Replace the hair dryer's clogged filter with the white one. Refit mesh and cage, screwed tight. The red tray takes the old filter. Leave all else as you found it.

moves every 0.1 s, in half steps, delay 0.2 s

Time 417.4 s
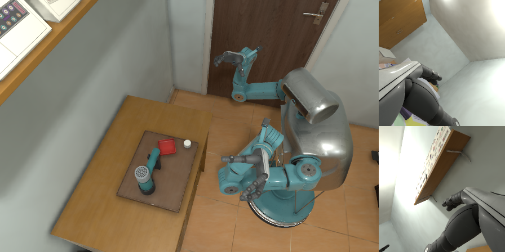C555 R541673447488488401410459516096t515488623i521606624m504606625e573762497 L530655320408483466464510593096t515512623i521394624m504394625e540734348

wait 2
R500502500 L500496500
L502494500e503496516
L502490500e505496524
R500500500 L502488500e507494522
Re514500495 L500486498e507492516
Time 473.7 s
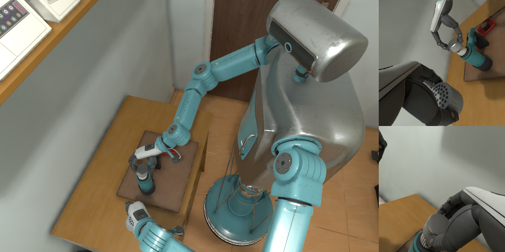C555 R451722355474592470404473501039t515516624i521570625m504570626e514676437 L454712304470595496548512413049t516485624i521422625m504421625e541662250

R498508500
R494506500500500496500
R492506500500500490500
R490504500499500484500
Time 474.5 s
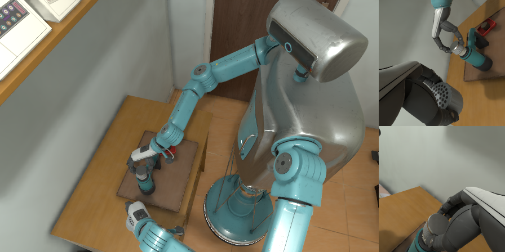C555 R449726355489595470401489501039t515516624i521570625m504570625e513673433 L454712304469595496548512413049t516485624i521422625m504421625e541662250

R500518500
R500518500
R500516500
R500512500 Lt502456485m502517495
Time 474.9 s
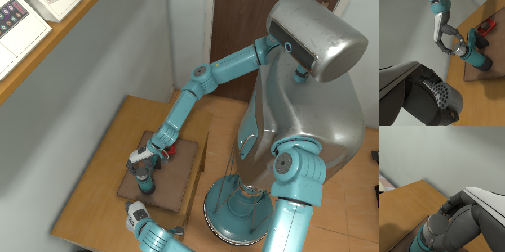C555 R449730355495595470400495501039t515516624i521570625m504570625e514674431 L454712304469595496548512413049t516485624i521422625m504421625e541662250

R500508500
hold
hold
Rt501511499i499493499m500496499
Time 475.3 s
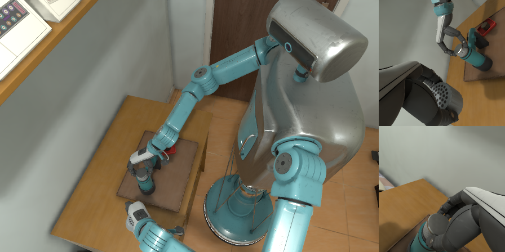C555 R449731355494595470400495501039t515516624i521570625m504570625e514675431 L454712304469595496548512413049t515485624i521422625m504421625e541662250

R500500500t500504500i500498500m500499500
Rt500499500i500501500m500501500 L500496502500494500500
R500498500t500499500i500501500m500501500 L500490506502484500500
R500492500t500498500i500502500m500502500e494490504 L499484514506470498500
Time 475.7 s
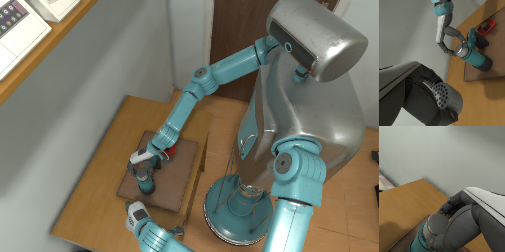C555 R449731355495595470400495501040t515515625i521571626m504570626e514675431 L454712304470595496548512413049t514485624i521422625m504421625e541662250

R500482502t500498500i500502500m500502500 L497482522508460498500
R500462506502494504500t500495500i500507500m500507500 L495484534508452498500
R502448512504488506500t500491500i500513500m500513500 L496488542510450498500
R505444526508480510500t500494500 L494494550512448500500
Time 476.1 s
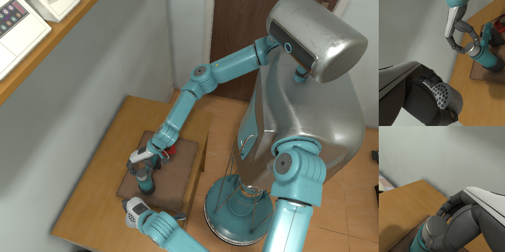C555 R449728355494595470400494501045t515513625i521573626m504573626e513673432 L454709307472596493567514427049t514485624i521422625m504421625e541662250

R507448538511474514500t500498500 L492500556512448500500
R510456554513472516500 L492504564510446498500
R513464568513470516500e501468588 L491508568510448498500
R515470581513470516500e510468598 L491512570510448498500
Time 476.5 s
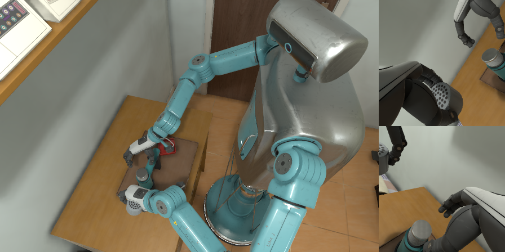C555 R450716363489597476403485482063t515507625i521585626m504585626e511667446 L453708320478597491591517463049t514485624i521422625m504421625e534678262

R517474589513470516500e518468599 L493516568510448496500
R520482595513472516500e526468599 L493518568512448494500t505457485
R520486599515472513500 L493518568510448494500
R520490599514472511500 L492520566510450494500
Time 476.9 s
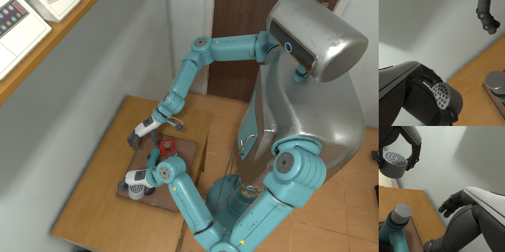C555 R453711379483597482410477462062t515508625i521586626m504585626e513662461 L451711333483598491599516497049t514485624i521422625m504421625e526688277

R518494599514472511500 L492522560510450494500
R518498599516470509500 L492522552510450492500
R518500597516470507500e542444564 L494520548508450492500
R517504589516470507500e536438551 L495520538508452492500
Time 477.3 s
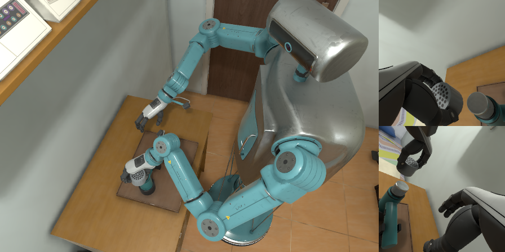C555 R458709404476596489425474439062t515508625i521586626m504585626e524653485 L450716348493600495591509540049t515485624i521422625m504421625e518695305

R515508580518470507500 L497520530508456494500
R512510564518470507500 L499516518506466496500
R510510550514472507500 L498510510504478498500
R505510534510478506500
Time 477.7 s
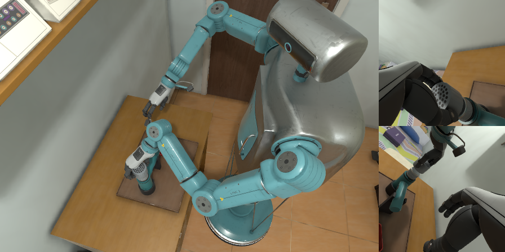C555 R461710421472596495442479421062t515508625i521586626m504585626e530640494 L449720355499600499575502567049t515485624i521422625m504421625e515695320

R503508518508486504500e496472494 L500502502500498500500
R500506506e498494498
R500504502502498500500 Le496498496
hold
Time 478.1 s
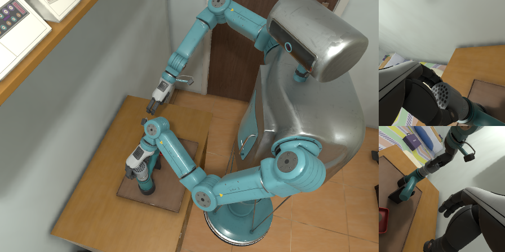C555 R461712426469595497452482414062t515508625i521586626m504585626e530634493 L449720355499600499571501570049t515485624i521422625m504421625e515694322

hold
hold
hold
L500504498502500500500
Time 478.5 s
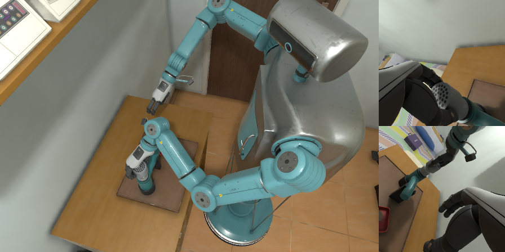C555 R461712426469595497452482414062t515508625i521586626m504585626e530634493 L449720355499600499571501570049t515485624i521422625m504421625e515694321

L500508498
L500514498502500500500
L502518498
L502522498
L500526500
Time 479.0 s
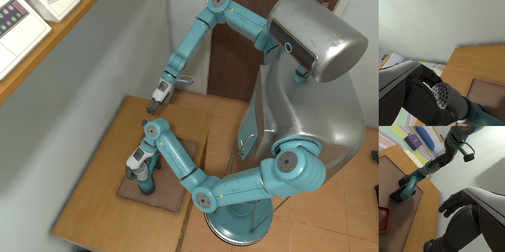C555 R461712426469595497452482414062t515508625i521586626m504585626e530634493 L449723355499600501571500570049t515485624i521422625m504421625e516695321

L500528500
L500528500
L500522500
L500518502
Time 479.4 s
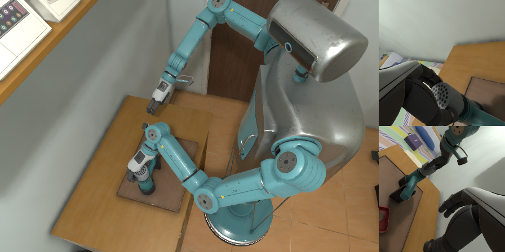C555 R461712426469595497452482414062t515508625i521586626m504585626e530634493 L449728355499600501571500570049t515485624i521422625m504421625e517696321

L500512502
L500508500502502500500
R500500500 L502506500502516500500
L502506500500534500500
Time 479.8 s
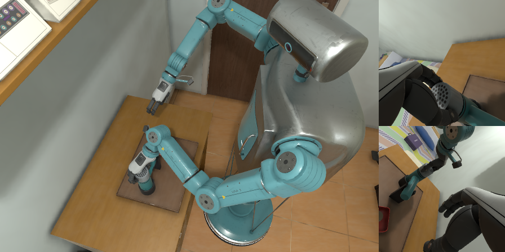C555 R461712426469595497452482414062t515508625i521586626m504585626e530634493 L449731355499600501571500570049t515486624i520422625m504421625e518697321

L502506500500560500500
L502506500500582498500e511500416
L504506500500592498500
L504506500500596498500
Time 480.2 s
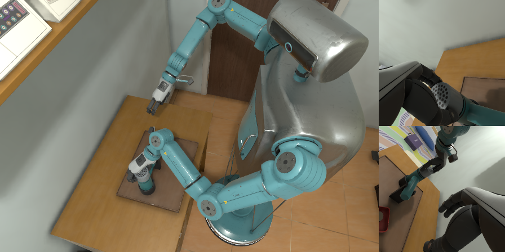C555 R462712426469595497452482414062t515508625i521586626m504585626e530634493 L449731355499600501590501544049t516486624i520422625m504421625e520698309

L504506498500596498500
L504506498500596498500
L504506498502596498500t502456485i499527493
L504506496502596498500
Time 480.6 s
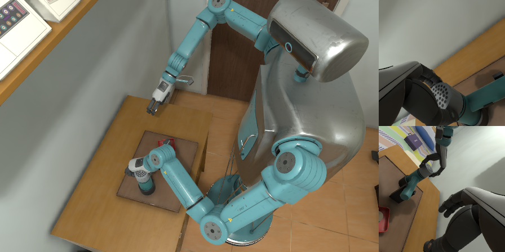C555 R462712426469595497452482414062t515508625i521586626m504585626e530634493 L450731355500600501597500476049t516486624i520422625m504421625e521693292

L504506496500596498500
L502506496500594498500
L502506494500594498500
L502506494500596500500
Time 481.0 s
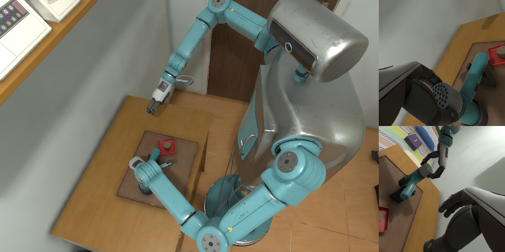C555 R462712426469595497452482414062t515508625i521586626m504585626e530634493 L450731355501600501566500425050t516486624i519421625m504421625e517687287

L500506494500596500500
L500506496498590500500
L500506496498572500500
L500506496498552498500
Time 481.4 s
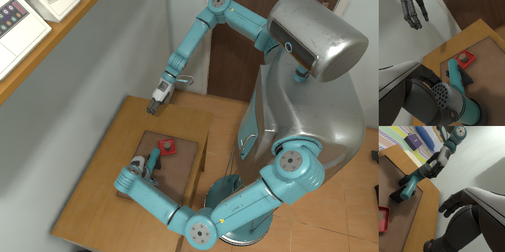C555 R462712426469595497452482414062t515508625i521586626m504585626e530634493 L451732354501600501503500400050t516485624i519421625m504421625e508680294

L500506496498528498500
hold
hold
L500504498t500466491i500521496m501513497
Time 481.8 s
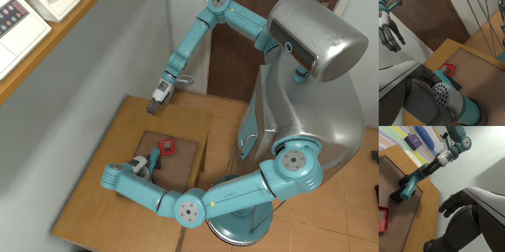C555 R462712426469595497452482414062t515508625i521586626m504585626e530634493 L451732354501600500465500406050t516485624i519421625m504421625e501675305

Lt500488498i500507499m501505499
Lt500501500i500499500m500499500
L500504498500498500500i499499500m500499500
L500504498500484500500t500502500i499498500m500498500
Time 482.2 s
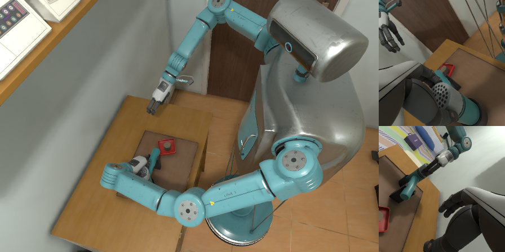C555 R462712426469595497452482414062t515508625i521586626m504585626e530634493 L451732354501600500464500407051t515486624i520421625m504420625e501675305

L500504498498466500500t500501500i499498500m500498500
L500504498498440500500t501505500i500495500m500495500
L500502500500420502500t500510500i501489500m500489500
L500498502500410502500t500507500i502489500m500491500
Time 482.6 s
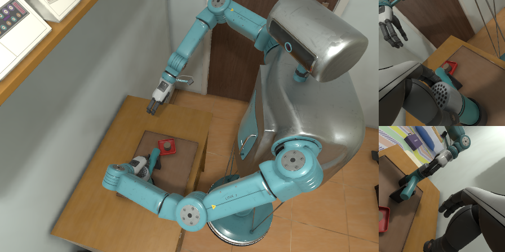C555 R461712426469595497452482414062t515508625i521586626m504585626e530634493 L451732354502600499481499402056t515489624i519418625m504417625e505679298

L500498504502406500500t500503500i501495500m500496500
L500500504502404500500i501502500m500502500
L500500504500406500500t500499500i500504500m500503500
L500500502500406502500
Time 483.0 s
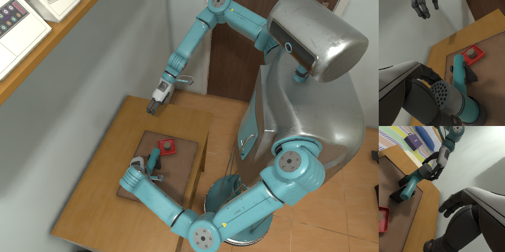C555 R462712426469595497452482414062t515508625i521586626m504585626e530634493 L450732354501600500546499411073t515496624i521408625m504409625e515684286

L498500502500404502500
L496500502500404502500
L496500502500404500500
L496500500500404500500
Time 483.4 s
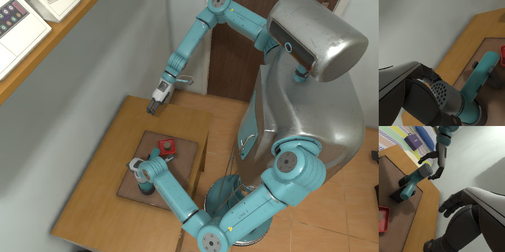C555 R462712426469595497452482414062t515508625i521586626m504585626e530634493 L450732355500600500592500461069t515495624i521411625m504411625e520692291

L496500498498404500500e491520582
L498502498498406500500
L498500498498410498500
L500500500498428498500
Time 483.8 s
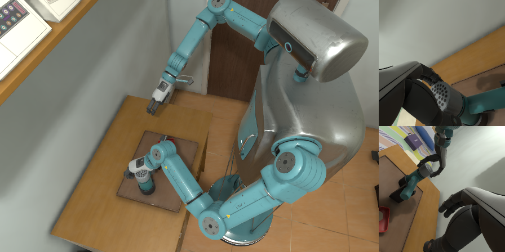C555 R461712426469595497452482414062t515508625i521586626m504585626e530634493 L449732355500600501596500530069t515495624i521411625m504411625e519697308

L500500500498450498500
L500502500498474498500
hold
L502500500
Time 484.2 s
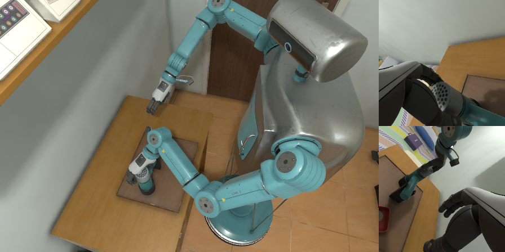C555 R461712426469595497452482414062t515508625i521586626m504585626e530634493 L449732355500600501572500570069t515495624i521411625m504411625e517697320

hold
hold
Lt500497500i500503500m500503500
Lt500491500i500509500m500508500
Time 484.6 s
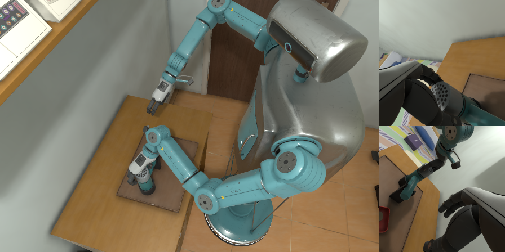C555 R461712426469595497452482414062t515508625i521586626m504585626e530634493 L450732355500600500571500570069t515495624i521411625m504411625e517697320

Lt500488500i500512500m500512500
Lt500488500i500512500m500512500
Lt500499500m500512500
Lt500493500i500504500m500501500
Lt501475496i500513498m500505498
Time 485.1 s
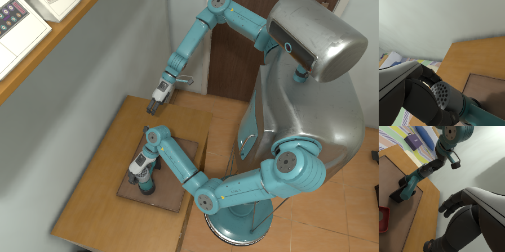C555 R461712426469595497452482414062t515508625i521586626m504585626e530634493 L449732355500600500571500570052t515488625i521421626m504421626e517696320

Lt503458489i500522495m500509497
L500500500500502500500t503456486i499526493m501513496
L500500500500516500500t504456486i499530492m501517496
L500500500500536500500
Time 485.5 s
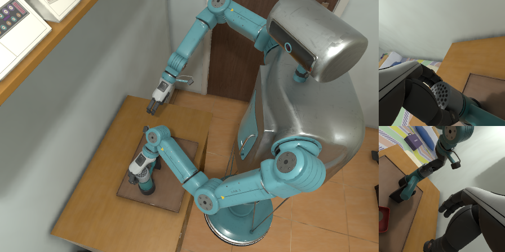C555 R461712426469595497452482414062t515508625i521586626m504585626e530634493 L450732355500600500571500570050t516486624i521421626m504420625e517697320

L500500500500560500500e508502436
L500502500500580500500
L502502500500592500500
L502502500500594500500
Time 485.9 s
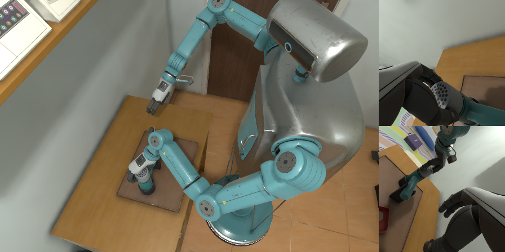C555 R462712426469595497452482414062t515508625i521586626m504585626e530634493 L450732355500600500590500543049t516486625i521422626m504421625e519697308

L502502500502594500500e501470416
L502502500502594500500
L502502498502596500500
L502502498500596500500
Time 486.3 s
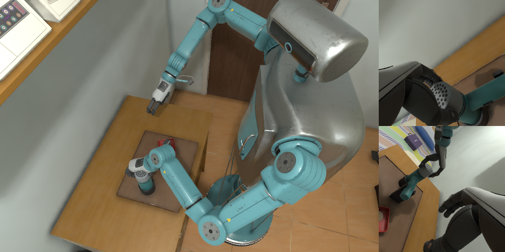C555 R462712426469595497452482414062t515508625i521586626m504585626e530634493 L450732355500600499597500476049t516486625i521422626m504421625e519691291

L502502498500594498500
L500502498502594498500
L500502496502594500500
L500502496500594500500
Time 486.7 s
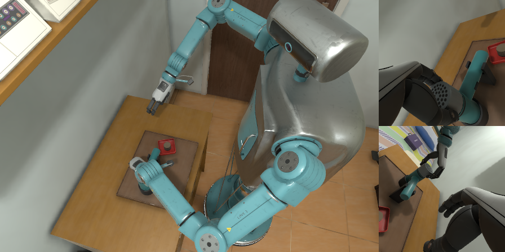C555 R461712426469595497452482414062t515508625i521586626m504585626e530634493 L450732355500600499566499425049t516486625i521422626m504421625e516685285

L500502498500594500500
L500502498500590500500
L500500498500572500500
L500500498500550500500
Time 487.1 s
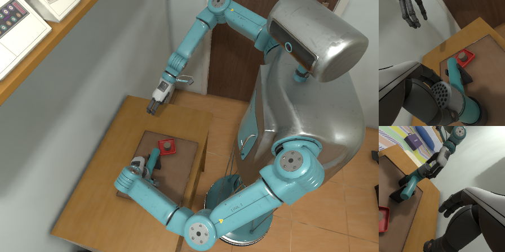C555 R462712426469595497452482414062t515508625i521586626m504585626e530634493 L450732354500600500503500400049t516485625i521422626m504421625e508679293

L500500498500526500500
hold
hold
L500500500
